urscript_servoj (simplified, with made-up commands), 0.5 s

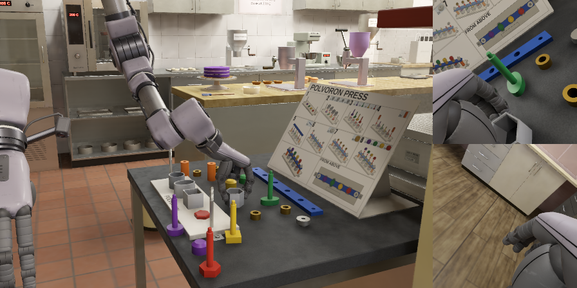R joints 39 -20 31 147 38 -152, 620 59 124, 0 0 -100, 100 0 0, 96, tips 15 -12 123, 26 105 124, 5 106 125, -16 106 122, -40 102 103. L joints -10 15 71 -23 -69 108, 289 500 27, 0 0 -100, 11 -99 0, 34, tips 15 -22 124, 23 -72 125, 5 -71 125, -11 -40 60, -27 -38 55. Torso joints 725. Base. Camera 1143 117 397, -90 35 -25, 37 93 0
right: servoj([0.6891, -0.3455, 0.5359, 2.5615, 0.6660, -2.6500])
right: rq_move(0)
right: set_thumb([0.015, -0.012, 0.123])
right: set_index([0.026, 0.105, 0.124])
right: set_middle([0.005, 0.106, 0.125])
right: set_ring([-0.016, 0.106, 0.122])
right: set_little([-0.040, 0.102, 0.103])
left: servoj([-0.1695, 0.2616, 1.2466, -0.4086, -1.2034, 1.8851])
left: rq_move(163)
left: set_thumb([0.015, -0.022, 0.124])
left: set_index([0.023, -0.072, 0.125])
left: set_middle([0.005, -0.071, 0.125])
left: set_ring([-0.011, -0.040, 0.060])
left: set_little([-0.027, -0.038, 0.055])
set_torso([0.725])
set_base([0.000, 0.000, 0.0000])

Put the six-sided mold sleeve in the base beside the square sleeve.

right: servoj([0.6884, -0.3441, 0.5387, 2.5636, 0.6670, -2.6530])
left: servoj([-0.1758, 0.2218, 1.3632, -0.4394, -1.2938, 1.8294])
left: rq_move(203)
left: set_thumb([0.017, -0.041, 0.119])
left: set_index([0.022, -0.061, 0.123])
left: set_middle([0.005, -0.062, 0.122])
left: set_ring([-0.011, -0.041, 0.056])
left: set_little([-0.027, -0.039, 0.052])
